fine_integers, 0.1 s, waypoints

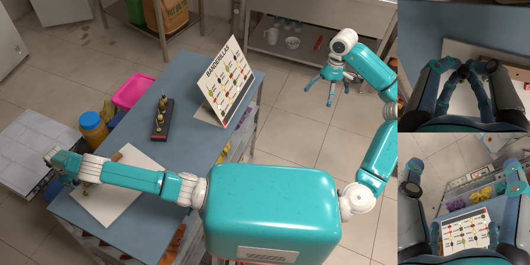R 439 -205 435, 0 0 -100, 0 100 0, 126, tips 0 -73 123, 72 0 123, 0 72 123, -72 0 123. L 156 821 67, 2 0 -100, 89 46 1, 14, tips 0 13 123, 14 0 123, 0 -15 123, -14 0 123. Base. Camera -491 124 1313, 61 11 -78, 12 -99 -5
43901,-20453,43506,-8,-31403,-30,12610,0,-7258,12321,7239,0,12327,0,7238,12328,-7239,0,12327,15640,82060,6722,16259,26702,107,1408,0,1276,12297,1389,0,12328,0,-1472,12288,-1356,0,12315,0,0,0

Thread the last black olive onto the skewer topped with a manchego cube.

43862,-20554,43489,-6,-31403,-6,12610,0,-7253,12323,7235,0,12329,0,7235,12329,-7235,0,12329,21203,77842,9636,16312,26695,-1,0,0,104,11659,-390,0,11323,0,207,11436,278,0,11409,-2,0,3
